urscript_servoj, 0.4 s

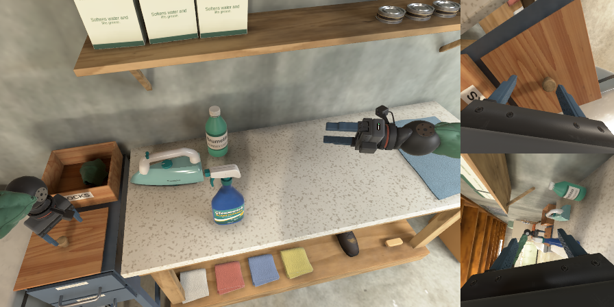R joints 90 68 -101 135 153 -1 173, 612 -90 316, 36 92 -14, 36 -28 -89, 80. L joints 88 93 -106 106 85 -72 69, 557 714 52, 1 0 -100, -82 57 0, 80. Torso joints 756. Base. Camera 124 222 804, 68 -6 -73, -11 -99 -2
servoj([1.5775, 1.1789, -1.7657, 2.3565, 2.6721, -0.0113, 3.0255]) # right
rq_move(71) # right
servoj([1.5392, 1.6236, -1.8508, 1.8418, 1.4797, -1.2593, 1.1984]) # left
rq_move(69) # left
set_torso([0.756])
set_base([0.000, 0.000, 0.0000])

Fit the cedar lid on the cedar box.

servoj([1.5756, 1.1785, -1.7641, 2.3550, 2.6722, -0.0124, 3.0255]) # right
servoj([1.4995, 1.6452, -1.8668, 1.8168, 1.4847, -1.2099, 1.1529]) # left
set_base([0.000, 0.000, -0.0008])
